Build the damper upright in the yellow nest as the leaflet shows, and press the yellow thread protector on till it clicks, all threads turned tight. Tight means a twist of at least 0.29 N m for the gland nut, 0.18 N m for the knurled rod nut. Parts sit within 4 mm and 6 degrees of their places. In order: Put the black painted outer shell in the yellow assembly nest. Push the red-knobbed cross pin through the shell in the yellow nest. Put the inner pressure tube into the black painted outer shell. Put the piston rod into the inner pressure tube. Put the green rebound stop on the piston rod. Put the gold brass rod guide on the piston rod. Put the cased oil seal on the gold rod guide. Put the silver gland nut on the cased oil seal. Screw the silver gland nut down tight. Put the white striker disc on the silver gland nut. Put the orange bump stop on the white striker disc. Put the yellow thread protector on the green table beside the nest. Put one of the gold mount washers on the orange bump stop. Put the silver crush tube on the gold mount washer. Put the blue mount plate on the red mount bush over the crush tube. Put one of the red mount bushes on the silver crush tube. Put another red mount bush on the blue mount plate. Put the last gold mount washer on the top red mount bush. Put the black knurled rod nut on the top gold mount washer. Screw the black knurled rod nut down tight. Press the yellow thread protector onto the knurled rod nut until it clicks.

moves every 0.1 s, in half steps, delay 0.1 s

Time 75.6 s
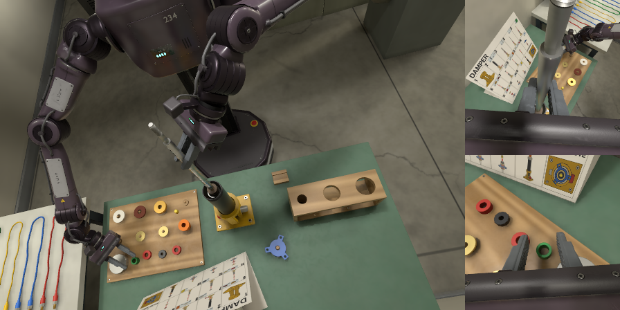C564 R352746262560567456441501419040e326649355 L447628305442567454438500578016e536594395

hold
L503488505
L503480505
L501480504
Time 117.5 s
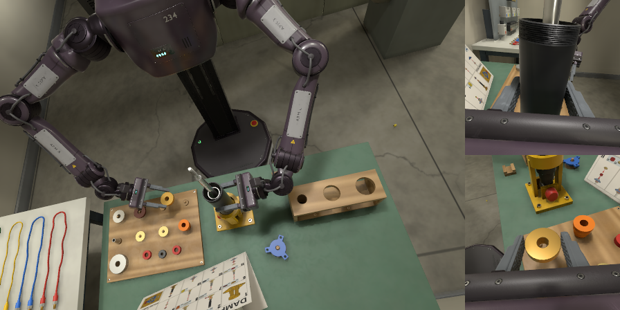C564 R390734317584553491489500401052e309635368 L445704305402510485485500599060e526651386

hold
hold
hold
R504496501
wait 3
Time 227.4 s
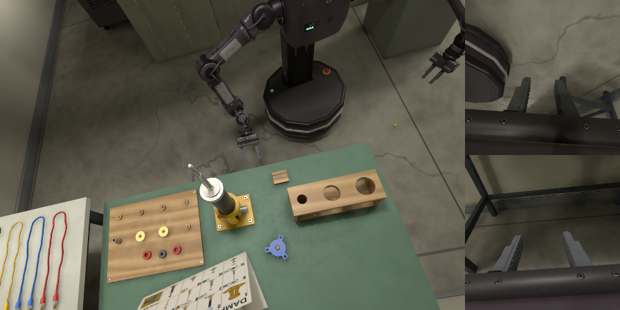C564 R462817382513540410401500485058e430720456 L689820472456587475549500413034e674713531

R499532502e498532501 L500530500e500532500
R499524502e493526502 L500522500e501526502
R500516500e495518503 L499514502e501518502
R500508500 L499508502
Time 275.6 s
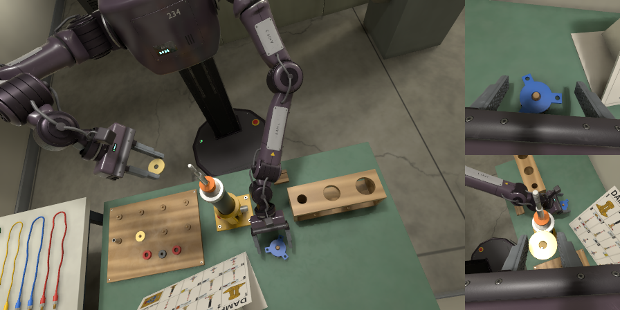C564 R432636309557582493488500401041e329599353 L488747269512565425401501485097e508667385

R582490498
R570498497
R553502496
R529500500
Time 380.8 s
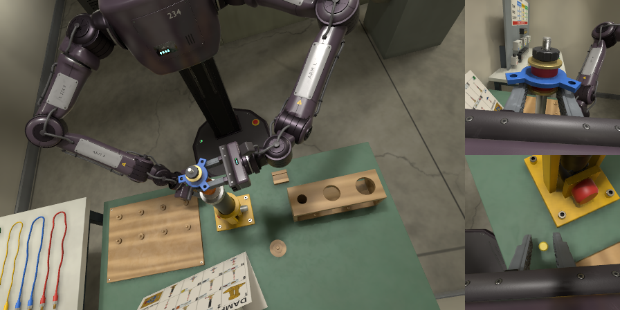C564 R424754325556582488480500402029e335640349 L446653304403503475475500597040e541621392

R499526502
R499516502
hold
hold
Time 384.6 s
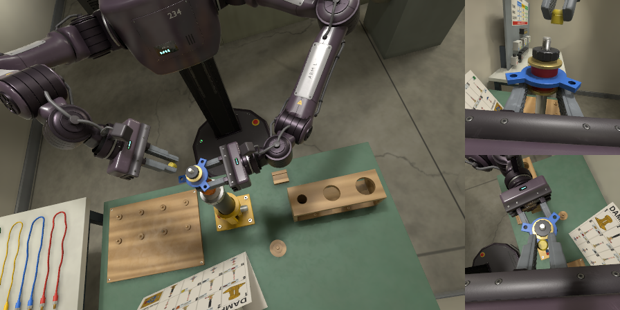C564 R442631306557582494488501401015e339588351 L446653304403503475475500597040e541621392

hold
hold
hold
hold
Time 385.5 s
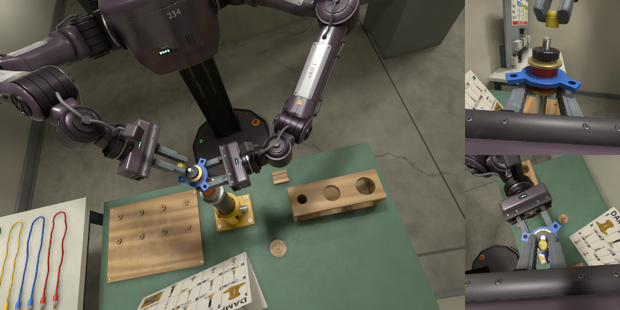C564 R447632305557582494488500401015e344587349 L446653304403504475475500597040e541621392

hold
hold
hold
hold
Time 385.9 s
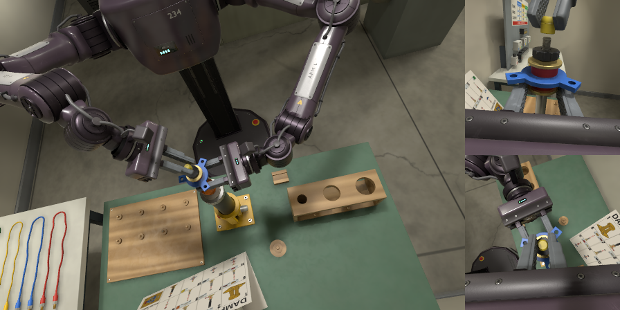C564 R451633305557582494488500401015e346588348 L446653304403503475475500597040e541621392

hold
hold
R499500504
R499504504
R499506502
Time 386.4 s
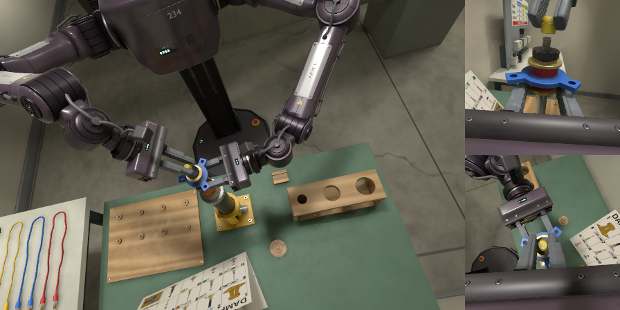C564 R451633305557582493488500401015e346588348 L446653304403503475475500597040e541621392

R499504502
R499502502
R499504504
R499506504
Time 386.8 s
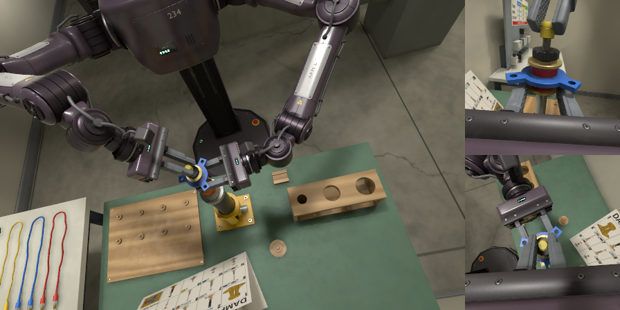C564 R451635305557582493488500401015e346588348 L446653304403503475475500597040e541621392

R499506504
R499506502
R499506502
R499506504
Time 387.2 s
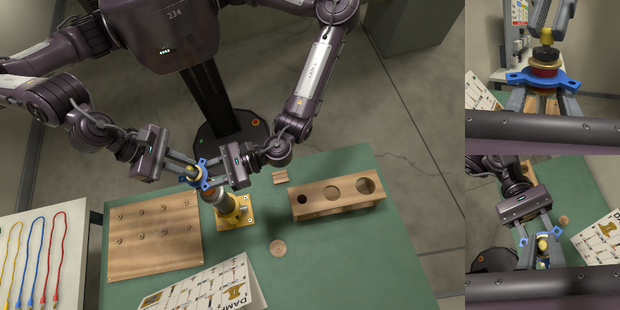C564 R451636305557582493488500401015e345589347 L446653304403503475475500597040e541621392

R497506503
R497506503
R498510501
R499512502
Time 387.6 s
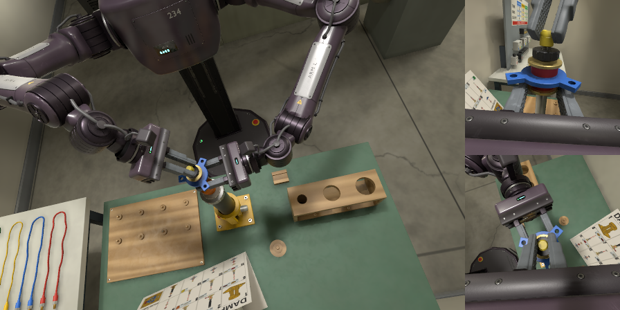C564 R451637305558581493488500401015e345589347 L446653305403503475475500597040e541621392

R498512501
R498514501
hold
R498516501
R498518501
R499500502500500500500 L499500502
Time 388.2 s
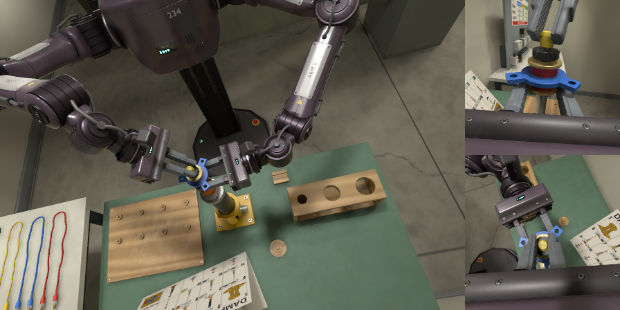C564 R451637305558581493488500401015e345590347 L446653305403503475475500597040e541621392

R499500502499500502500
R499500502
hold
hold
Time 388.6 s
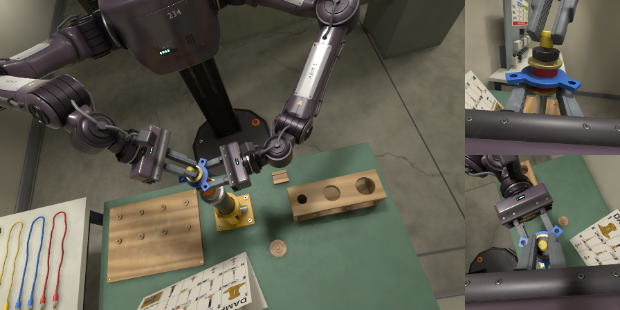C564 R451637305558581493488500401015e345590347 L446653304403503475475500597040e541621392

hold
R498500501502500501519 L499500502500500500511
hold
hold
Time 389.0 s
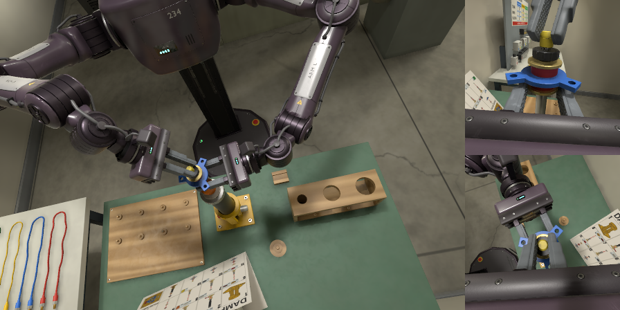C564 R451637305558581493488500401015e345590347 L446653304403503475475500597040e541621392

R499500504499500502500
hold
hold
R499496504
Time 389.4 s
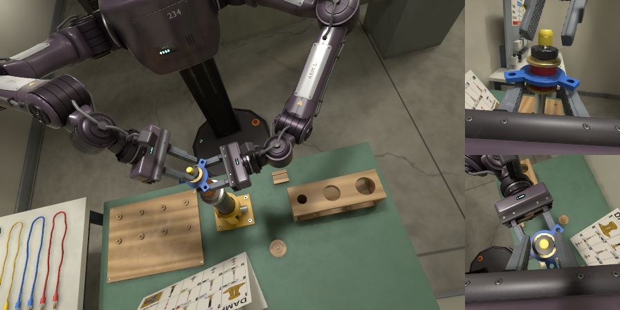C564 R451637305557582493488500401034e345590347 L446654304403503475475500597051e541621392

R491482504 L498496506
R478460504 L497496510
R467444507 L496498513
R460436507 L496498515
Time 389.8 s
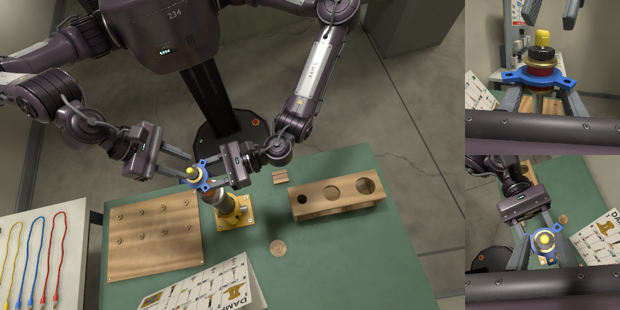C564 R448632305557582493488500401034e344588348 L446653305403503475475500597051e541621392

R454426508 L497498512
R446418507
R452428509
R464446509e496472522
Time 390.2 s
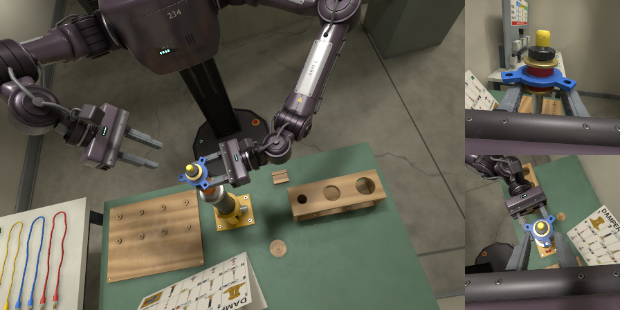C564 R437615306557582493488500401034e339583354 L446653307403503475475500597051e542621393

R480470505e502478515
R493488504e505490505
hold
hold
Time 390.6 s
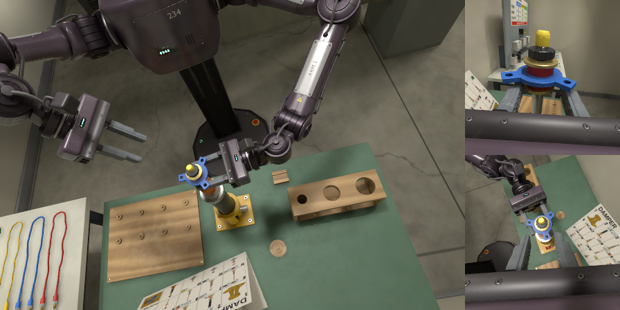C564 R434610307557582493488500401034e338579358 L446653307403503475475500597051e542621393

hold
hold
R499500504
hold
R499500504
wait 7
L500498506
hold
hold
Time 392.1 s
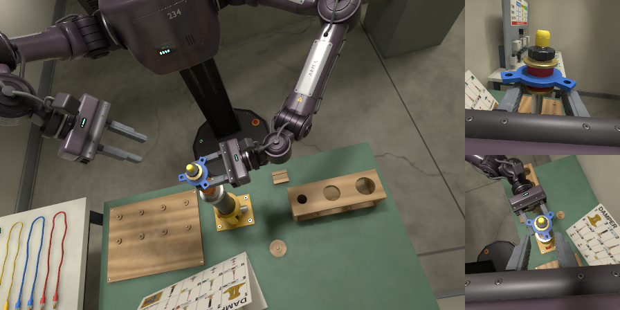C564 R434610307557582493488500401034e338579358 L446653307403503475475500597052e542621393

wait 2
L499498504
hold
L499498502
L499498502500500500512
L500498500
L506498500
L526498505
L546498513
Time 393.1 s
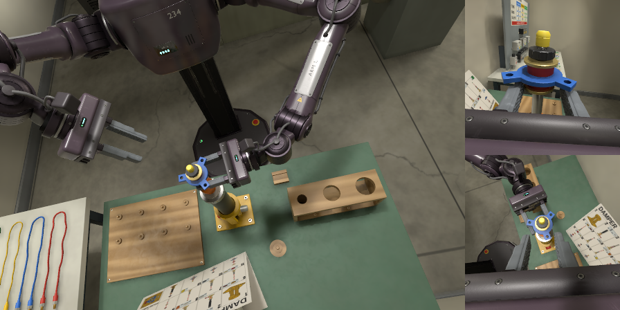C564 R434610307557582493488500401034e338579358 L446653306403503475475500597054e542621393

L561496520
L571492522
L583488524
L588484525
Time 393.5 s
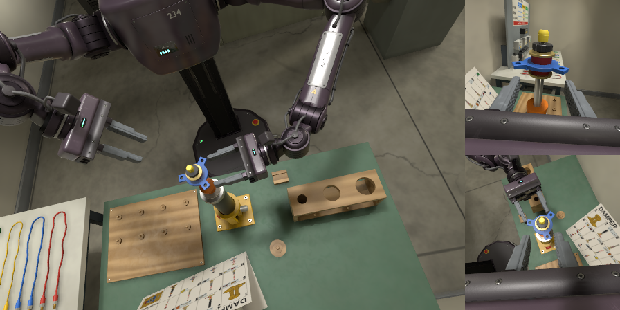C564 R434610307557582493488500401034e338579358 L459653309403503475475500597064e547620401

L575486521
L551488517
L524494509
hold
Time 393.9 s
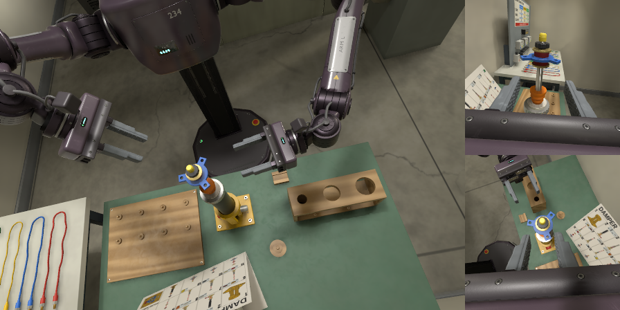C564 R434610307557582493488500401034e338579357 L476650314403503475475500597064e551620410

L498498501
hold
hold
hold
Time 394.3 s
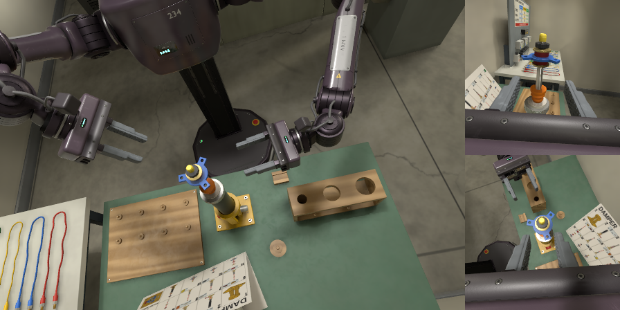C564 R434610307557582493488500401034e338579357 L477650314403503475475500597064e552620410

hold
L497498503
hold
hold
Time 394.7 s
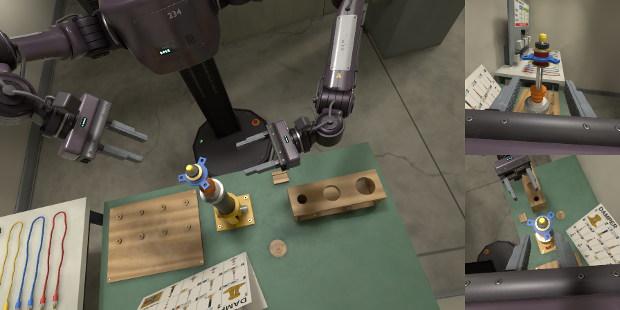C564 R434610307557582493488500401034e338579357 L477650314403503475475500597064e552620410

hold
hold
hold
hold
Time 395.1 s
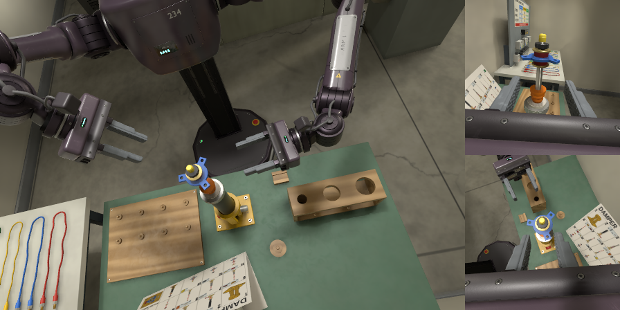C564 R434610307557582493488500401034e338579357 L476650314403503475475500597064e552620410

done
